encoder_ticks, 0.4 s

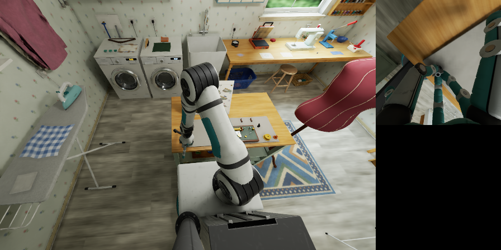R joints -24 49 124 4 7 109, 405 162 33, 1 0 -100, 2 -100 0, 8, tips 0 -14 147, 113 -37 129, 7 9 147, -7 9 148, -109 -36 133. Torso joints 889. Base. Camera 3 196 941, 53 -5 -84, -9 -100 1
1781,2602,3463,2090,2124,3286,8,0,-14,147,113,-37,129,7,9,147,-7,9,148,-109,-36,133,889,0,0,2048

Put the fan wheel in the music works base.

1781,2590,3470,2088,2129,3287,0,0,-5,143,104,-34,136,3,4,144,-2,3,143,-103,-34,138,890,0,0,2048
